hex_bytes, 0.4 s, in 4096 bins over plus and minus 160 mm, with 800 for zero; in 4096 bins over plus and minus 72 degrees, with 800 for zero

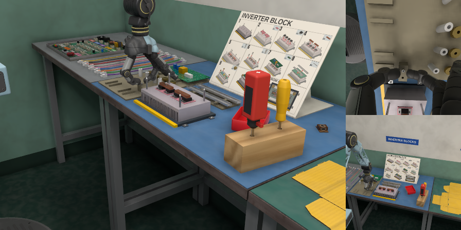R -113 427 1286, 0 100 0, 84 0 55, 13, tips 0 -19 158, 30 123 159, 0 17 160, -30 124 158. Base. Camera 457, 0 40 92, 100 0 0

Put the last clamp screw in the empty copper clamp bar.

80180180A800800800F0C80082F8008008008008007DE801800800800800800800
